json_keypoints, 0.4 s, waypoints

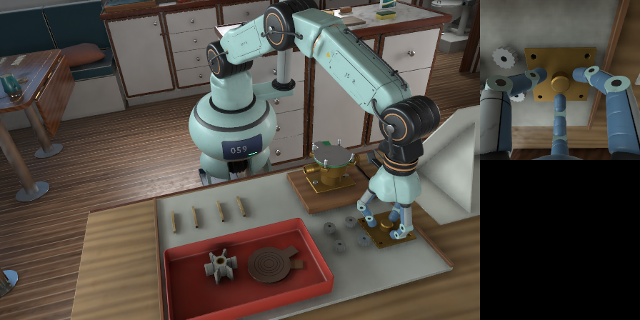R 612 186 30, 0 0 -100, 50 86 0, 40, tips 0 -28 147, 24 14 147, -24 14 146. Base. Camera 1074 -208 593, -81 15 -56, 24 97 -8
{"arm": {"points": [612.4, 185.1, 149.6, 596.8, 159.7, 29.6, 627.1, 211.4, 29.7], "thumb": [0.0, -27.9, 146.6], "index": [24.0, 14.0, 146.5], "middle": [-24.4, 14.1, 146.1]}, "base": [0.0, 0.0, 0.000]}

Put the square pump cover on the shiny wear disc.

{"arm": {"points": [612.0, 185.2, 147.7, 601.7, 168.5, 27.6, 621.8, 202.9, 27.7], "thumb": [0.0, -15.9, 146.5], "index": [13.9, 8.0, 146.5], "middle": [-15.4, 9.1, 146.1]}}
